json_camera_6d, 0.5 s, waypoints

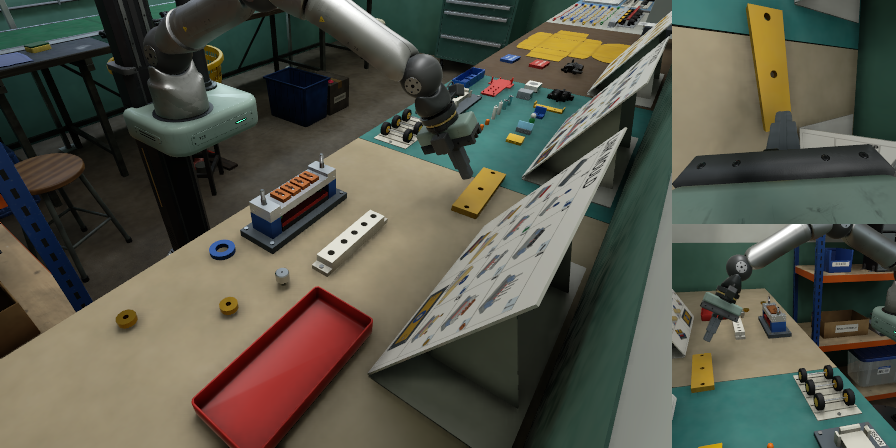R 272 -109 833, 52 73 44, 70 -7 -71, 0. Camera 516, 0 -78 -63
{"arm": {"position": [0.272, -0.109, 0.833], "rotation": [0.494, -0.676, 0.548, 0.699, -0.066, -0.712], "gripper": 0.000}}

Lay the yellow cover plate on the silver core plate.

{"arm": {"position": [0.362, -0.102, 0.856], "rotation": [0.473, -0.668, 0.575, 0.640, -0.189, -0.745], "gripper": 0.000}}
